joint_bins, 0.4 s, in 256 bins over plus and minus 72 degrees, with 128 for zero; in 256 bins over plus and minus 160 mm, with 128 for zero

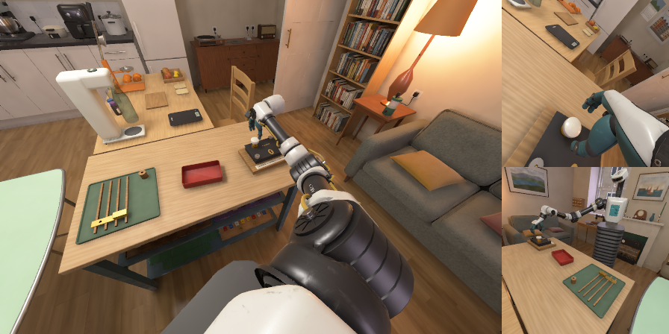R joints 30 50 72 39 -68 8, 517 -621 916, 0 0 -100, 92 -38 0, 66, tips 15 7 124, 24 87 125, 6 87 125, -10 41 66, -21 39 60. Torso joints 331. Base. Head -48 46. Camera 68 -66 1431, 44 -51 -74, -74 -67 3

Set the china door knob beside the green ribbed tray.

127 124 121 127 135 124 175 128 128 128 128 128 128 128 128 128 128 127 128 128 128 128 128 128 128 128 128 128
